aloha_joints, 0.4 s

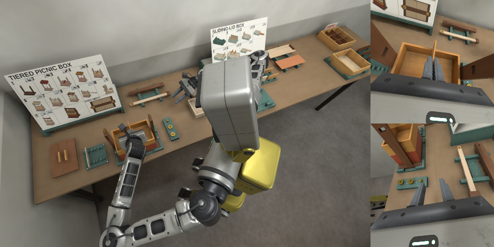R joints 49 93 -72 121 -50 25 -62, 398 -261 127, 48 67 -57, 82 -58 0, 36. L joints 68 45 -75 121 -134 56 41, 482 45 172, 59 -50 -63, -65 -76 0, 3. Torso joints 418. Base. Camera 122 300 958, 16 -46 -87, -90 -43 6
[1.185, 0.784, -1.302, 2.118, -2.341, 0.972, 0.708, 0.03, 0.857, 1.615, -1.263, 2.112, -0.881, 0.441, -1.084, 0.32, 0.418, 0.000, 0.000, 0.000]

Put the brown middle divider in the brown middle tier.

[1.090, 0.828, -1.291, 2.143, -2.485, 0.852, 0.741, 0.00, 0.857, 1.615, -1.264, 2.112, -0.880, 0.441, -1.085, 0.32, 0.418, 0.000, 0.000, 0.000]
